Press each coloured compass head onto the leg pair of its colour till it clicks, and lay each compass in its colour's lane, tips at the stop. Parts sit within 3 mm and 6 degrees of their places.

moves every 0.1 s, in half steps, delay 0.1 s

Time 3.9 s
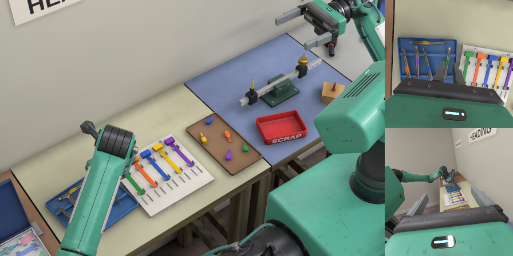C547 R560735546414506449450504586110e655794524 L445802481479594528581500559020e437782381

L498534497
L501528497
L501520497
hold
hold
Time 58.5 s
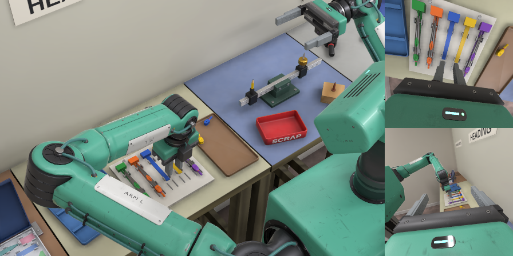C547 R560735546414506449450504586110e655795524 L483803490492599507573502568022e436719416

L400494453511484514500e473492416
L400494453513486513500e477502414
L400498453513486513500e479506410
L400500453515484514500e485510411
L409502456514486512500e489514418
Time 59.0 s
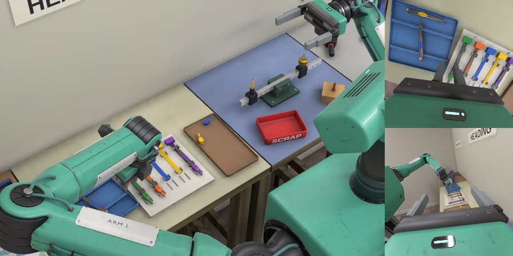C547 R560735546414506449450504586110e655795524 L456802477477596516563502578022e429718391

L425504463511488510500
L447506473507492508500
L468506486505496504500
L487502494
hold
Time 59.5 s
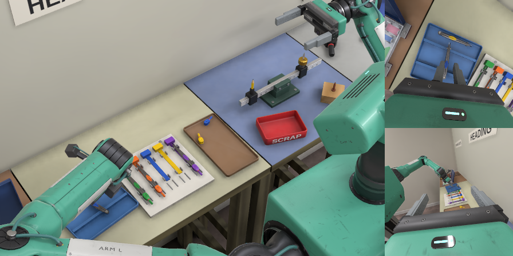C547 R560735546414506449450504586110e655795524 L437804469468592522555499584022e427721374

hold
hold
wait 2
L503498501
hold
hold
